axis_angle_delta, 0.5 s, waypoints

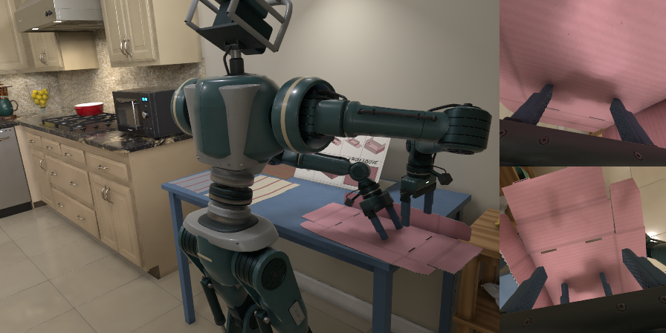R 366 -351 902, 0 0 -100, -100 10 0, 110. L 393 -262 818, 0 -54 -84, 100 -1 0, 84. Base. Camera -673 -778 1374, 65 70 -28, 72 -69 -7

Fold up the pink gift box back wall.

right position: -1.9 0.5 -0.9; rotation: -0.12 -0.99 0.03 2.6
left position: 0.1 0.2 0.3; rotation: 0.93 0.34 0.14 0.7; gripper: 8.5
base: 0.0 0.0 0.0
